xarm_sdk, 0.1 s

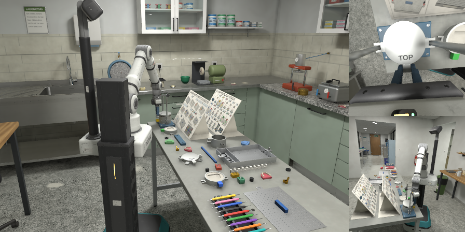R 624 -72 99, 0 0 -100, -92 -39 0, 22. Base. Camera -1371 -449 713, 95 11 -30, 12 -99 0
arm.set_servo_cartesian([624.3, -71.6, 99.1, -180.0, -0.1, -67.3])
arm.set_gripper_position(167)
base.move(0.0, 0.0, 0.0)

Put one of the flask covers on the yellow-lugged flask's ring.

arm.set_servo_cartesian([624.7, -71.5, 93.5, -179.9, -0.4, -67.3])
arm.set_gripper_position(4)
base.move(0.1, 0.0, 0.0)
